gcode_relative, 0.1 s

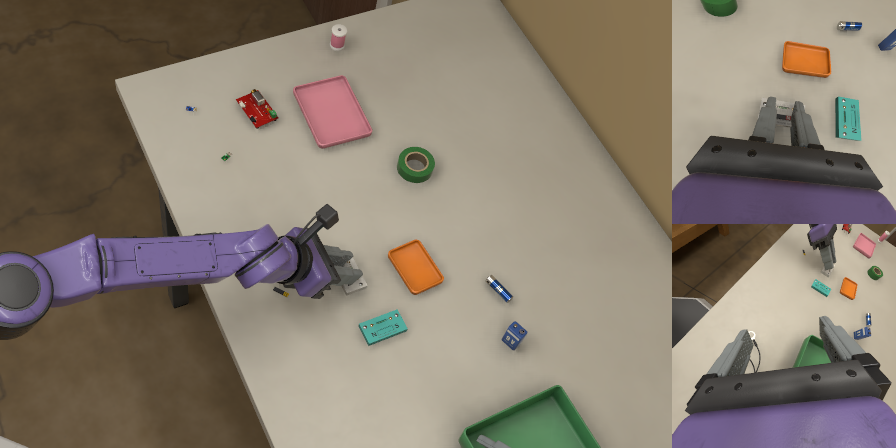R 508 -324 948, 25 75 -62, 93 1 38, 94. L 751 -16 827, 62 -42 -66, -56 -83 0, 24. Camera 45 -261 2127, 50 20 -85, 51 -85 10

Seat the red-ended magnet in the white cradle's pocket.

T2 G91 G1 X0.0 Y0.0 Z0.0 A-0.2 B-0.1 C0.0 S39.0
